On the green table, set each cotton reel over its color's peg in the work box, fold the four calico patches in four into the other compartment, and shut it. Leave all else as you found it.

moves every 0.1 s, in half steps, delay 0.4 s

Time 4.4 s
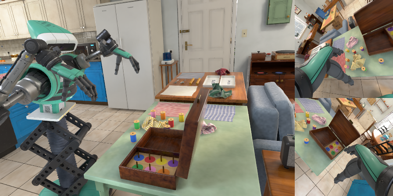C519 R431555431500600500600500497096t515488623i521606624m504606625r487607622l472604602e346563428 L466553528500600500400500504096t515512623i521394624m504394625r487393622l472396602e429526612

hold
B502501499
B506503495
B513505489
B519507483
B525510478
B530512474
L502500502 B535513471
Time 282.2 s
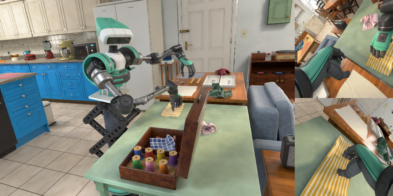C519 R535637592501600501533499594048t515515624i521578625m504578625r488579622l472581609e459600526 L565588625499600501437499578048t515484624i521422625m504422625r488421622l473419609e510565714

Rm500501501
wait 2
Rt500505500i500495500m500495500r500495500l500495500
hold
Rt500505500i500495500m500495500r500495500l500495500
Rt500505500i500495500m500495500r500495500l500495500
Rm500495500r500495500l500495500
Rt501505500i500495500m500495500r500495500l500495500
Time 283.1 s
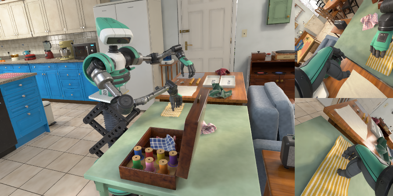C519 R535637592501600501533499594044t515516624i521576625m504576625r488576622l472578609e459600526 L565589625499600501437499578048t515484624i521422625m504422625r488421622l473419609e510565714

Rt501505500i500495500m500495500r500495500l500495500
Rt501505500i500495500m500495500r500495500l501495500
Rt500506500i500495500m500495500r500495500l501495500
Rt500506500i500495500m500495500r500495500l500495500
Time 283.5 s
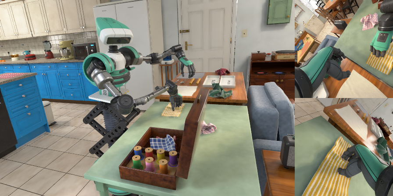C519 R535637592501600500533499594036t514519624i521571625m504569625r488570622l472571609e459600526 L565589625499600501437499578048t515484624i521422625m504422625r488421622l473419609e510565714

Rt500507500i500495500m500495500r500495500l500495500
Rt501507500i500495500m500495500r500495500l500495500
Rt501507500i500495500m500495500r500495500l500495500
R500506500t501508500i500495500m500495500r500494500l500495500
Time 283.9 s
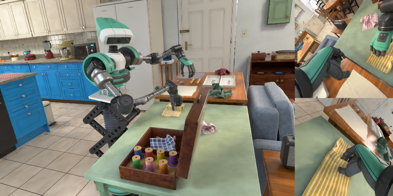C519 R535637592501600500533499594026t515523625i521565625m504563625r488563622l473565609e459600526 L565589625499600501437499578048t515484624i521422625m504422625r488421622l473419609e510565714

Rt500508499i500495500m500495500r500494500l500495500
Rt500508499i500494500m500495500r500494500l500495500
Rt500508500i500494500m500494500r500494500l500495500
Rt500506500i500494500m500494500r500495500l500495500
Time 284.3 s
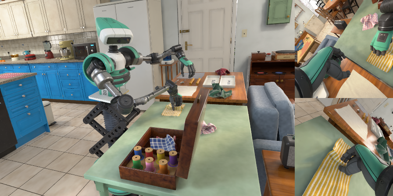C519 R535637592501600500533500594014t515529625i521558626m504557625r488557622l472558609e459600526 L565589625499600501437499578048t515484624i521422625m504422625r488421622l473419609e510565714

Rt500506499i500493498m500495499
Rt501509497
Rt501514496i500493498m500496498
Rt502516495i499492497m501495497
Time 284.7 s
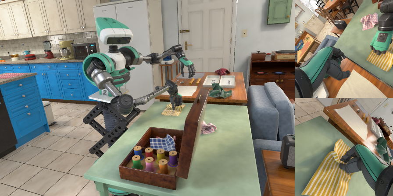C519 R535637592501600500533499594002t515535625i521552626m504551626r488549622l472552609e459600526 L565589625499600501437499578048t515484624i521422625m504422625r488421622l473419609e510565714

hold
hold
hold
R500498498
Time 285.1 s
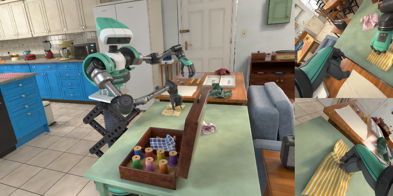C519 R535637592501600501533499594000t515535625i521550626m504550626r488547622l472549609e459600526 L565589625499600501437499578048t515484624i521422625m504422625r488421622l473419609e510565714

R500486498m500495498
R500470500
R500458500
R498454500
R498454500
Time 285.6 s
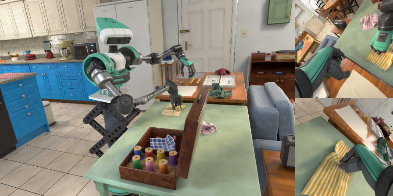C519 R535636592501600500533499594000t515535625i521549625m505549626r488547622l472549609e459600526 L565589625499600501437499578048t515484624i521422625m504422625r488421622l473419609e510565714

R500452500
R500454500
R500454500
R500454500
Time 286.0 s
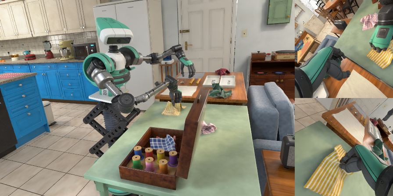C519 R535628592501600500533499594000t515535625i521549625m504548626r488547622l472549609e461598525 L565589625499600501437499578048t515484624i521422625m504422625r488421622l473419609e510565714

R500454500
R498454500
R498456500
R500454500
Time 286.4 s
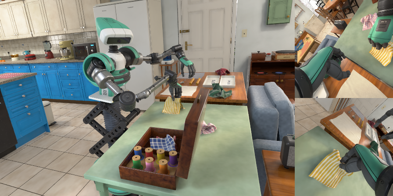C519 R535618592501600500533499594000t515535625i521549625m504548626r488547622l472549609e463595524 L565589625499600501437499578048t515484624i521422625m504422625r488421622l473419609e510565714

R500458500
R500462500
R498472500
R500478500
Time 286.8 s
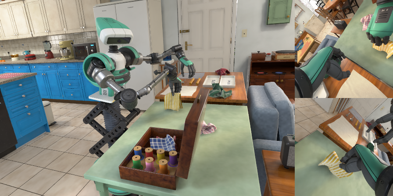C519 R535609592501600501533499594000t515535625i521549625m504548626r488547622l472549609e466591524 L565589625499600501437499578048t515484624i521422625m504422625r488421622l473419609e510565714

R500488500
hold
hold
hold
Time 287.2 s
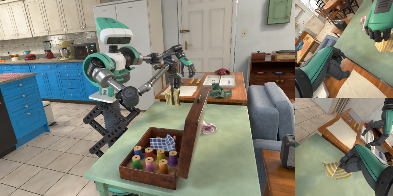C519 R535602592501600500533499594000t515535625i521549625m504548626r488547622l472549609e468588524 L565589625499600501437499578048t515484624i521422625m504422625r488421622l473419609e510565714

hold
hold
hold
hold
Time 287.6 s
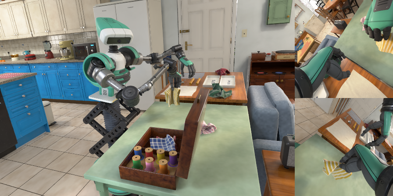C519 R535601592501600501533499594000t515535625i521549625m504548626r488547622l472549609e468587524 L565589625499600501437499578048t515484624i521422625m504422625r488421622l473419609e510565714

R498500498500502500500
R487496486500506500500
R474492473500510500500
R458488458500514500500
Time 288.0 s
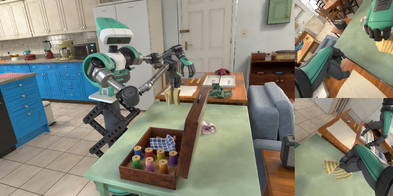C519 R535601592501600501533499594000t515535625i521549625m504548626r488547622l472549609e468587524 L565589625499600501437499578048t515484624i521422625m504422625r488421622l473419609e510565714

R450486447500520500500 L498498498
R444484440500522502500
R444484440500522502500
R445486442500522502500
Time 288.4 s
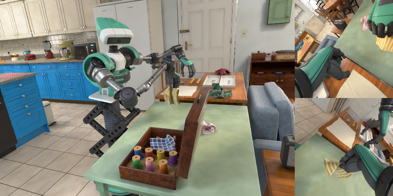C519 R532600588501600500538499592000t515535625i521549625m504548626r488547622l472549609e466588521 L565589625499600500437499578048t515484624i521422625m504422625r488421622l473419609e510565714

R445486442500522502500
R446488440500522502500t501516495
R450490437498524502500
R453494432498528500500
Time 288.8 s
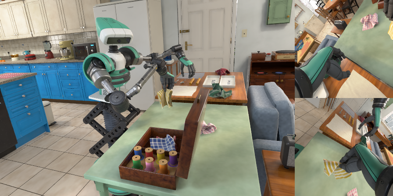C519 R520597576501600501552499585000t515535625i521549625m504548626r488547622l472549609e454589511 L565588625499600500437499578048t515484624i521422625m504422625r488421622l473419609e510565714

R455496432500530500500
R457500431500532502500
R458502429500532502500e400450470
R460504429500532500500
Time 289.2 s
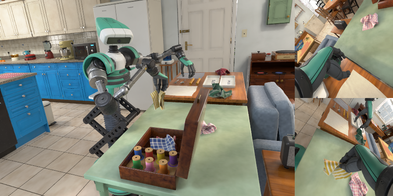C519 R509595563500600500566500575000t515536625i521549625m504548626r488547622l472549609e438588502 L565588625499600500437499578048t515484624i521422625m504422625r488421622l473419609e510565714

R461502431500532500500
R468502443500526500500
R475500458498520500500e439446501
R480502465498516502500e464508512 Le501492504
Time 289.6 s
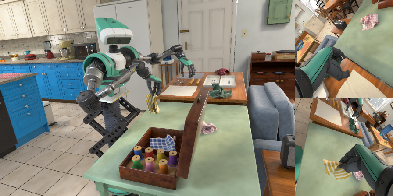C519 R501595548500600501582499557000t515536625i521549625m504548626r488547622l472549609e418581495 L565589625499600500437499578048t515484624i521422625m504422625r488421622l473419609e510565714

R478502462500518502500e470560523
R470502445500526500500
R461504433500532500500
R458504429500534502500
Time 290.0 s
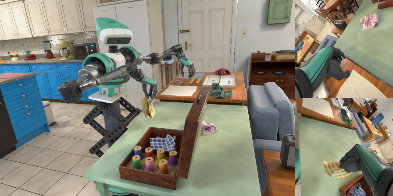C519 R494595537500600500591499542000t515536625i521549625m504548626r488547622l472549609e399565493 L565588625499600500437499578048t515484624i521422625m504422625r488421622l473419609e511565714

R461504431498534502500
R461504431498534502500
R460504429498532502500
R460508429498532502500
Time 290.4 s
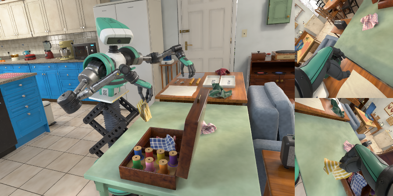C519 R488595526501600501597499524000t515536625i521549625m504548626r488547622l472549609e391581500 L565588625499600501437499578048t515484624i521422625m504422625r488421622l473419609e510564715

R462512428498532500500
R465518430500532500500
R467524429500530502500
R473528430500528502500
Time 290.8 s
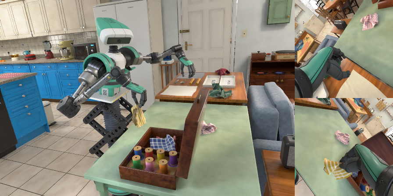C519 R480596511500600501600500500000t515536625i521549625m504548626r488547622l472549609e385591509 L565589625499600500437499578048t515484624i521422625m504422625r488421622l473419609e510564715

R481532430498524502500
R502534432498522502500
R526534439501518504500
R551530450501510506500
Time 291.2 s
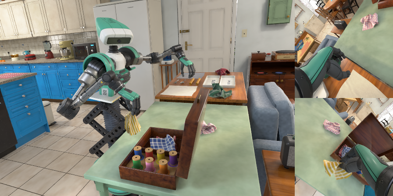C519 R473601496500600501598500478000t515536625i521549625m504548626r488547622l472549609e381596516 L565588625499600501437499578048t515484624i521422625m504422625r488421622l473419609e510564715

R565526462502504508500e536456439
R568520471501500506500
R559516479501500504500
R546510484501500504500
